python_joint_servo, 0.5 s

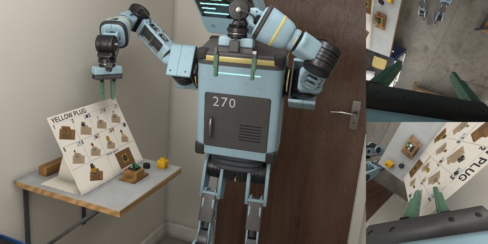R joints 37 134 -36 125 -56 70 -40, 223 -497 301, 0 2 -100, 70 -71 -2, 29. L joints 121 13 -69 88 113 -115 85, 364 27 464, 1 0 -100, 0 100 0, 110. Torso joints 512. Base. Camera 1828 285 714, -92 -27 -27, -29 96 5
right.servo_j([0.653, 2.332, -0.622, 2.185, -0.978, 1.228, -0.696])
right.gripper.move(0.029)
left.servo_j([2.117, 0.220, -1.203, 1.534, 1.972, -2.004, 1.476])
left.gripper.move(0.110)
torso.move(0.512)
base.move(0.000, 0.000, 0.000)

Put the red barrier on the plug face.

right.servo_j([0.802, 2.326, -0.945, 1.934, -1.040, 1.261, -0.783])
left.servo_j([2.115, 0.220, -1.204, 1.534, 1.971, -2.003, 1.476])
